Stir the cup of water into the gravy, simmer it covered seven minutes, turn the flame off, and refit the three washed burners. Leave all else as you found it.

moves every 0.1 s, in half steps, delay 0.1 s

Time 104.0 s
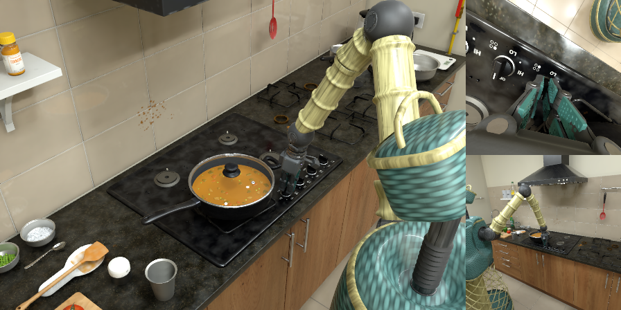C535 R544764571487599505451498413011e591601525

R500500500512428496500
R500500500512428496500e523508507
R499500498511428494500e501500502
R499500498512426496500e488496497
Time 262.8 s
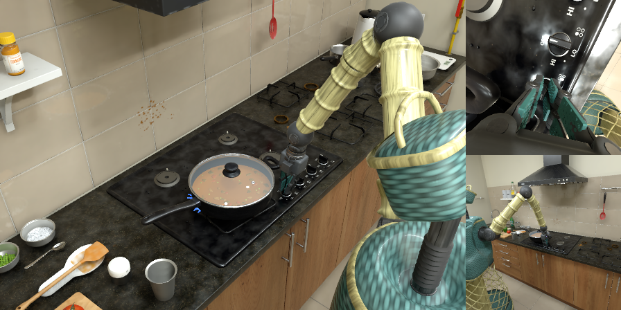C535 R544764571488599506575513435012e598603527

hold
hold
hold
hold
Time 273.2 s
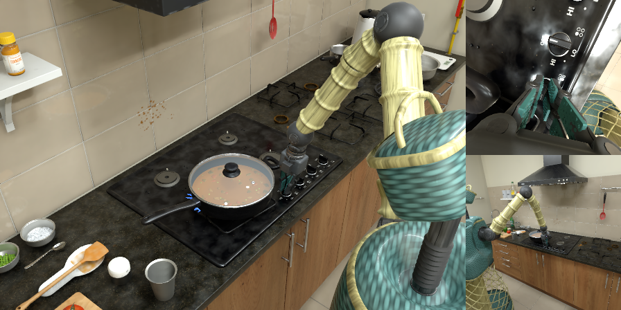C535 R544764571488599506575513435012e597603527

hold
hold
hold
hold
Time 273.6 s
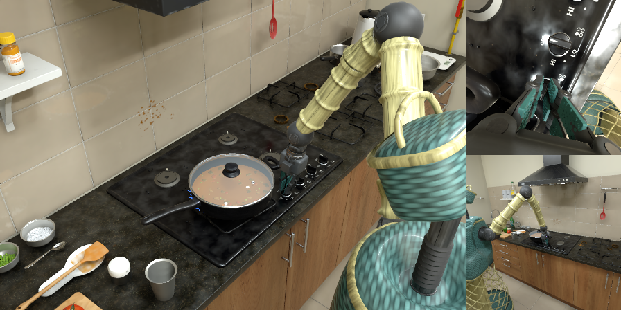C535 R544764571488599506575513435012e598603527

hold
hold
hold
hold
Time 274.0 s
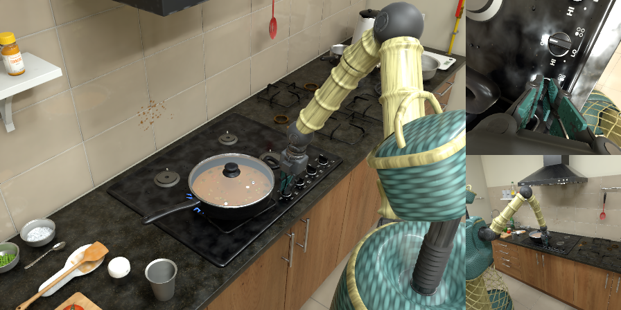C535 R544764571488599506575513435012e598603527

hold
hold
hold
hold
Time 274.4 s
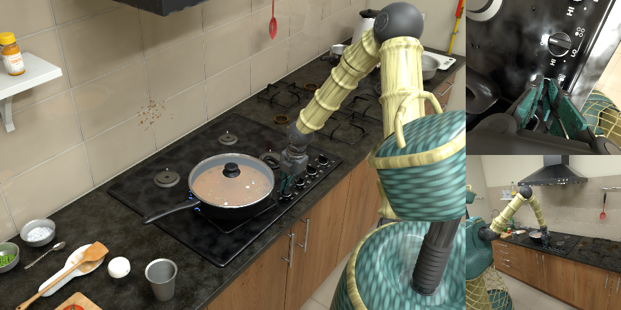C535 R544764571488599506575513435012e597603527

hold
hold
hold
hold
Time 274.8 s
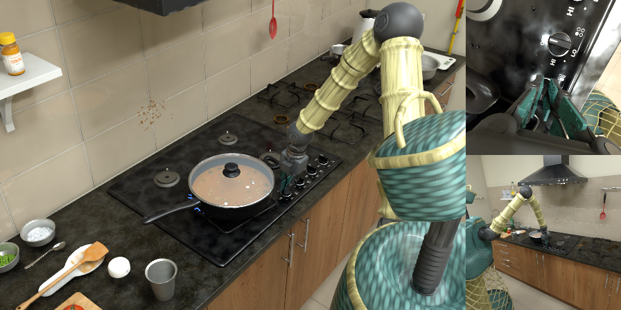C535 R544764571488599506575513435012e598603527

hold
hold
hold
hold
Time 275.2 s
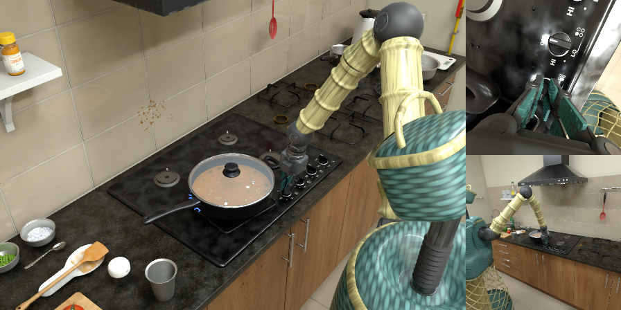C535 R544764571488599506575513435012e598603527

hold
hold
hold
hold
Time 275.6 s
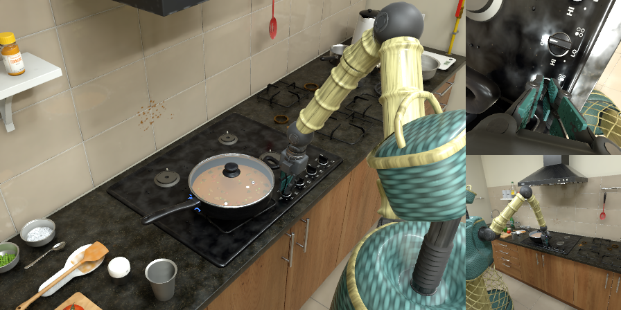C535 R544764571488599506575513435012e597603527

hold
hold
hold
hold
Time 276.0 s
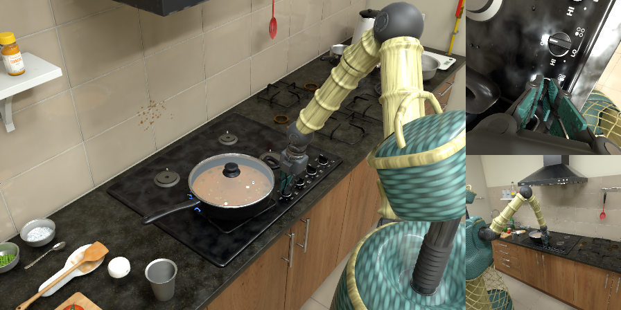C535 R544764571488599506575513435012e598603527

hold
hold
hold
hold
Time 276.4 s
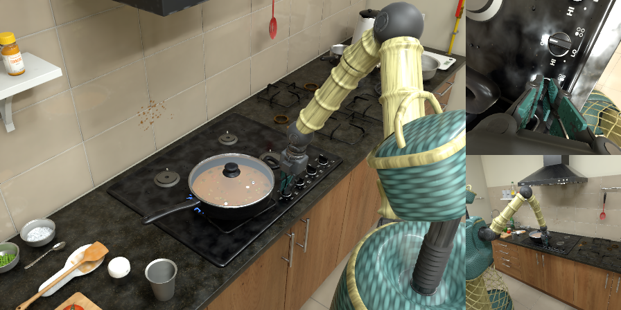C535 R544764571488599506575513435012e598603527

hold
hold
hold
hold
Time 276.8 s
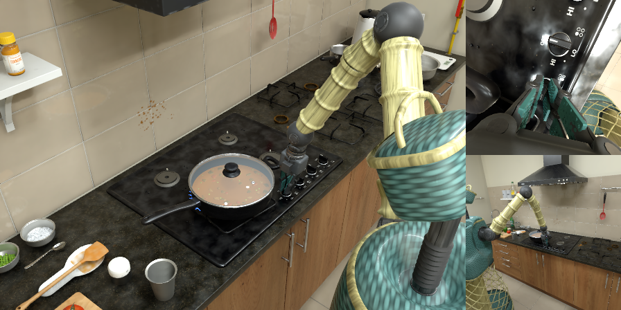C535 R544764571488599506575513435012e597603527

hold
hold
hold
hold
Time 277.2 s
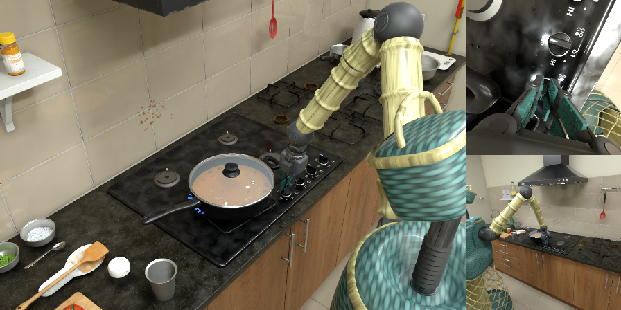C535 R544764571488599506575513435012e598603527

hold
hold
hold
hold
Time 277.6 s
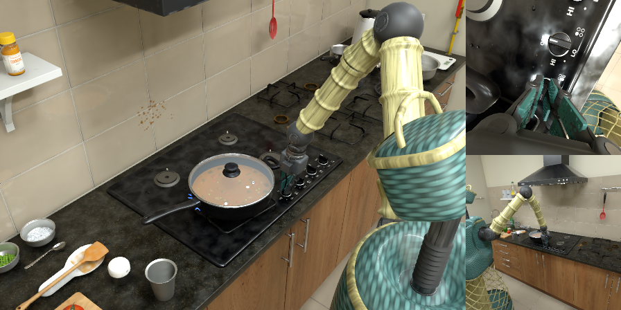C535 R544764571488599506575513435012e598603527

hold
hold
hold
hold
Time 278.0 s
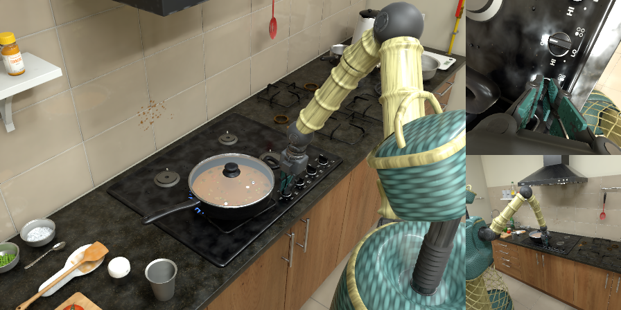C535 R544764571488599506575513435012e597603527

hold
hold
hold
hold
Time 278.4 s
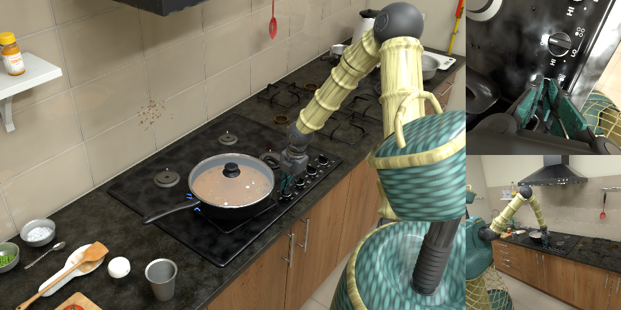C535 R544764571488599506575513435012e598603527

hold
hold
hold
hold
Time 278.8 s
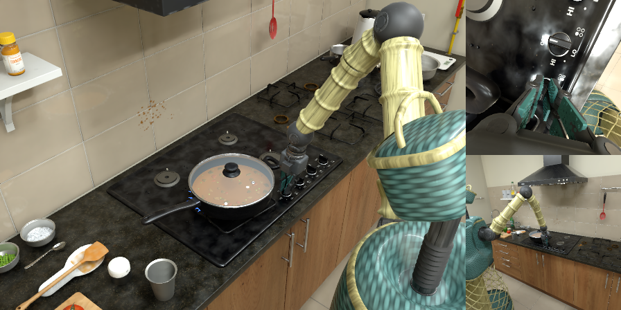C535 R544764571488599506575513435012e598603527

hold
hold
hold
hold
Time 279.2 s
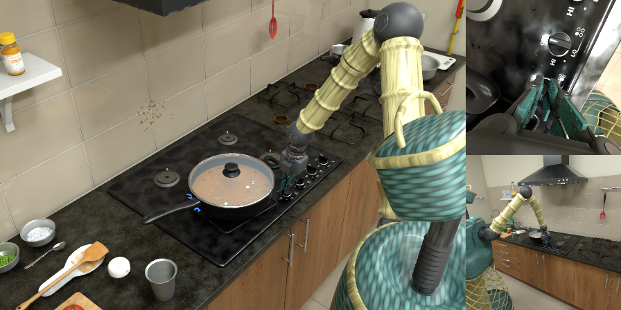C535 R544764571488599506575513435012e597603527

hold
hold
hold
hold
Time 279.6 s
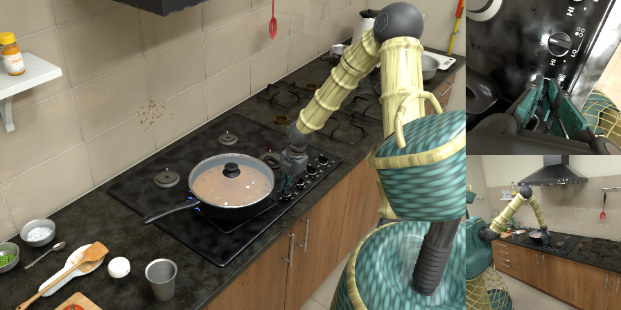C535 R544764571488599506575513435012e598603527

hold
hold
hold
hold
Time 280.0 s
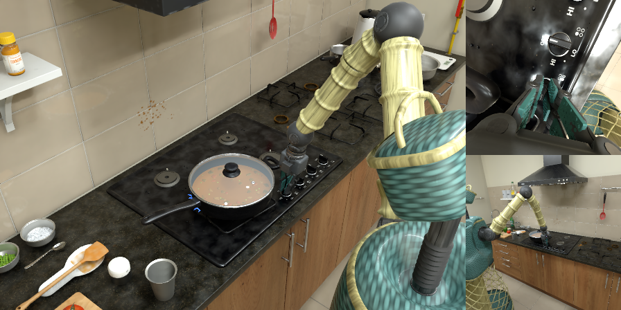C535 R544764571488599506575513435012e598603527

hold
hold
hold
hold
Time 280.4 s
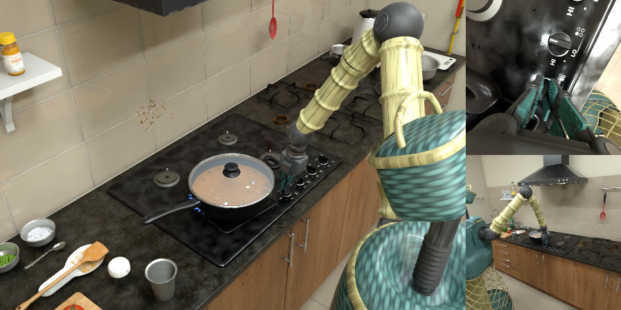C535 R544764571488599506575513435012e597603527

hold
hold
hold
hold
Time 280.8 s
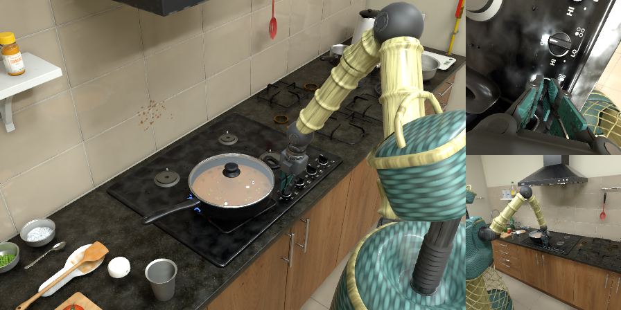C535 R544764571488599506575513435012e598603527

hold
hold
hold
hold
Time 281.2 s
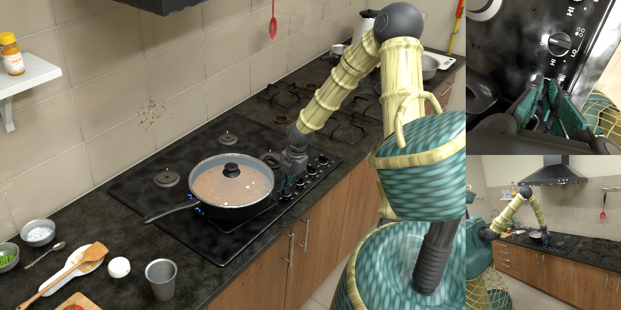C535 R544764571488599506575513435012e598603527

hold
hold
hold
hold
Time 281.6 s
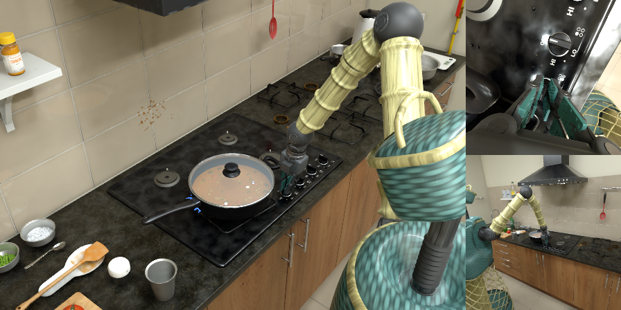C535 R544764571488599506575513435012e597603527

hold
hold
hold
hold
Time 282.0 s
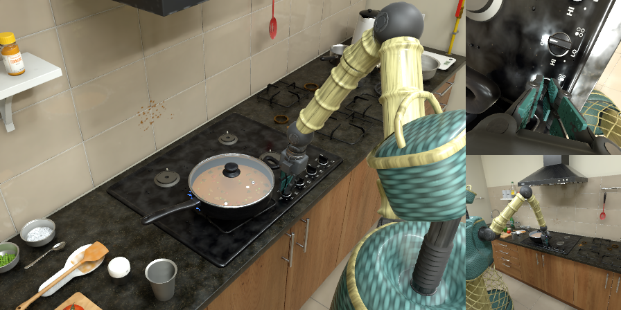C535 R544764571488599506575513435012e598603527

hold
hold
hold
hold
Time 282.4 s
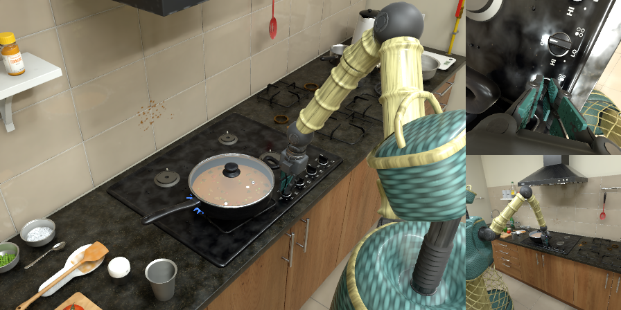C535 R544764571488599506575513435012e598603527

hold
hold
hold
hold
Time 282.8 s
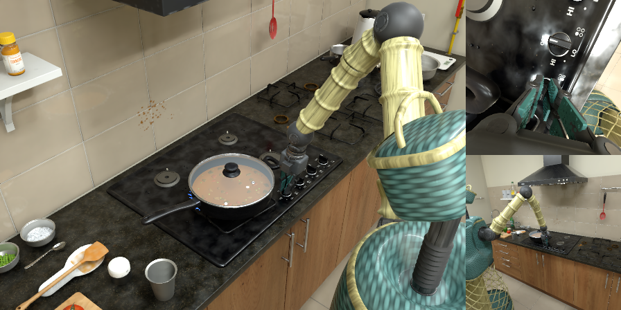C535 R544764571488599506575513435012e597603527

hold
hold
hold
hold
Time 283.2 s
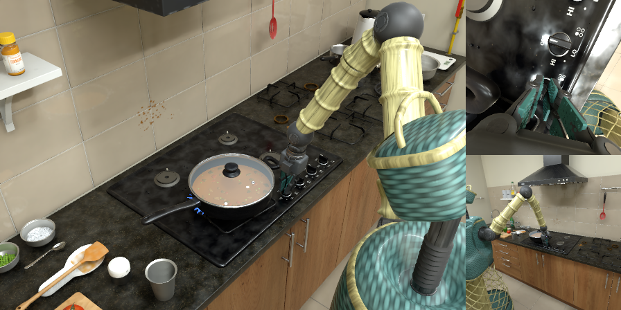C535 R544764571488599506575513435012e598603527

hold
hold
hold
R500500497500490500500e501502502
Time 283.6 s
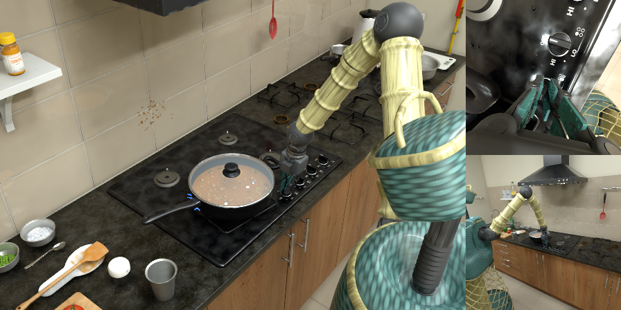C535 R544764571488599506575513435012e598603527

R500500497502476499500e498500501
R500500497506460498500e498500501
R500500497508448497500e496500498
R500500497509440495500e493498498
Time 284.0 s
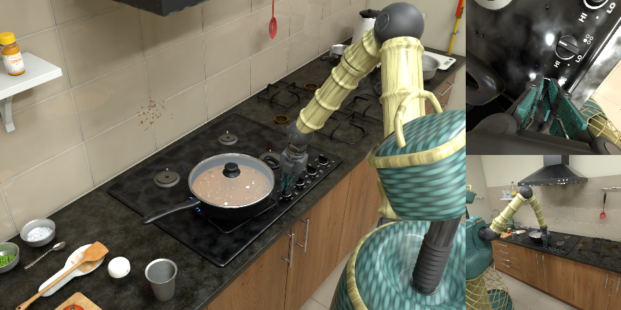C535 R544764571488599505587513452012e598603527

R502500496510434497500e496498498
R502500496510432497500e497498500
R502502496510434497500e500500500
R502502496509434495500e507502502
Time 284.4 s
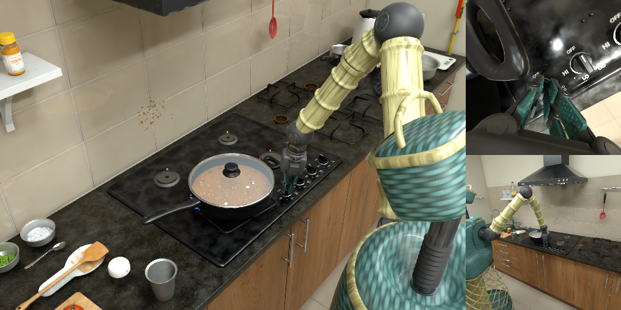C535 R544763571488599506599512498012e598603527

R502502496509434495500
R503502498508438497500
R505504496506444498500e533514510
R505504496504456499500
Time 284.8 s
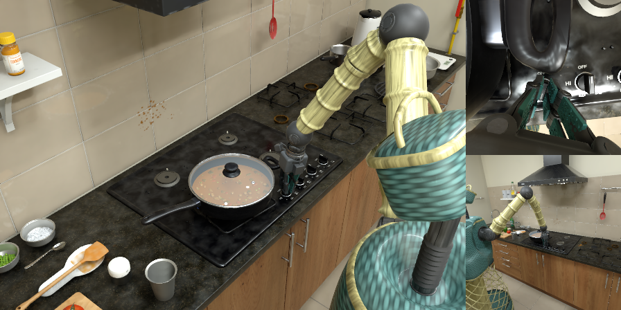C535 R543763571488599506590508543011e602605528

R503504498504470499500e507504502
R503504498503484500500
hold
R505504496500498500500
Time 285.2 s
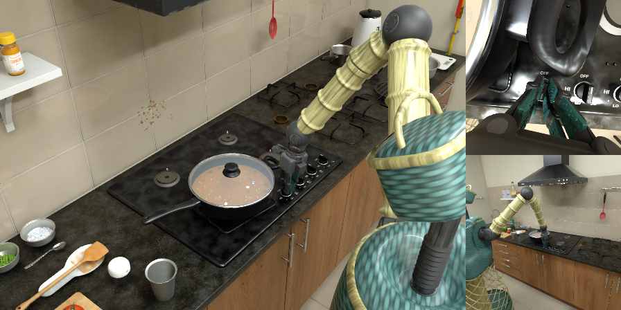C535 R543763571488599506580506559011e604605528

hold
hold
hold
R503504498
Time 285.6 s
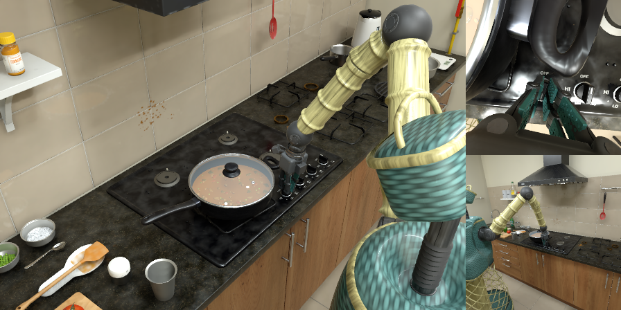C535 R543763571488599507580506560011e604605528

hold
hold
hold
hold
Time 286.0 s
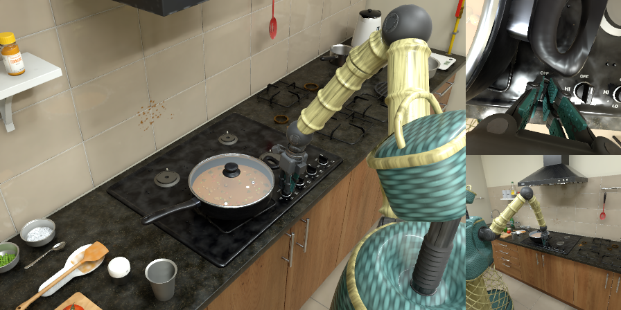C535 R543763571488599507580506560011e604605528

hold
hold
hold
hold
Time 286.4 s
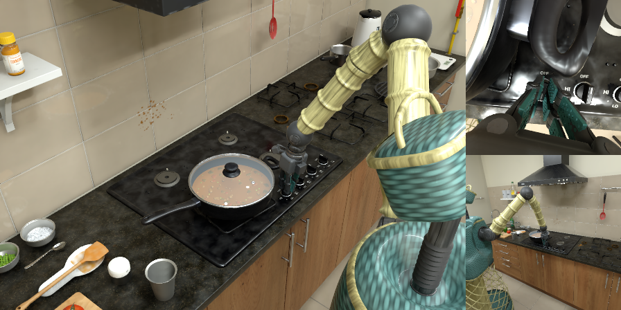C535 R543763571488599507580506560011e604605528

hold
hold
hold
hold
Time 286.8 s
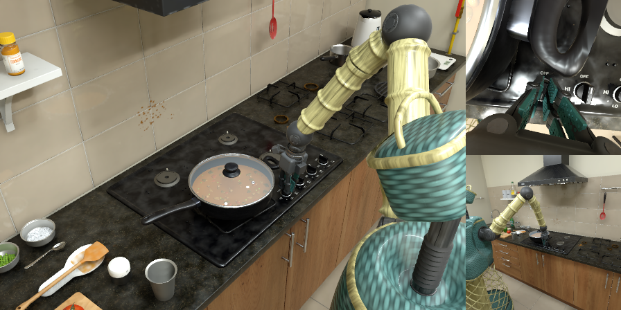C535 R543763571488599507580505560011e603605528

hold
hold
hold
hold
